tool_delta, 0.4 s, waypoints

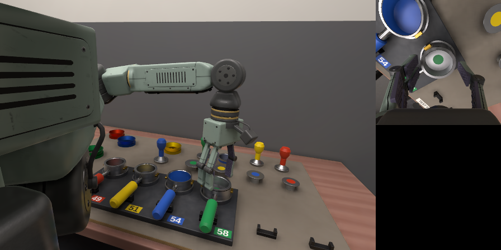R 90 256 454, 0 100 0, 78 0 63, 74. Base. Camera 336, 2 27 96, 100 -6 0

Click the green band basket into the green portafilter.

R500500497500500500482 B500500500
